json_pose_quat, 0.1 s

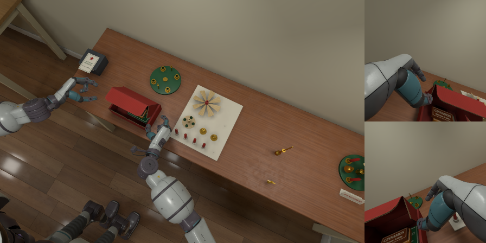R 669 -110 965, 54 61 -58, 82 -55 18, 39, tips 21 17 153, 21 99 154, 9 54 93. L 661 214 1043, 43 -67 -60, -89 -44 -14, 26, tips 21 -26 153, 22 -91 155, 9 -54 93. Base. Camera 428 -371 2057, 26 13 -96, 43 -90 0
{"right": {"position": [0.669, -0.110, 0.965], "rotation": [0.144, -0.764, -0.451, -0.438], "gripper": 0.039, "thumb": [0.021, 0.017, 0.153], "index": [0.021, 0.099, 0.154], "middle": [0.009, 0.054, 0.093]}, "left": {"position": [0.661, 0.214, 1.043], "rotation": [0.178, 0.744, -0.499, 0.407], "gripper": 0.026, "thumb": [0.021, -0.026, 0.153], "index": [0.022, -0.091, 0.155], "middle": [0.009, -0.054, 0.093]}, "base": [0.000, 0.000, 0.000]}

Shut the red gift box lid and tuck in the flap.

{"right": {"position": [0.683, -0.109, 0.970], "rotation": [0.178, -0.751, -0.507, -0.383], "middle": [0.009, 0.054, 0.092]}, "left": {"position": [0.671, 0.184, 1.061], "rotation": [0.212, 0.729, -0.550, 0.349], "gripper": 0.027}}
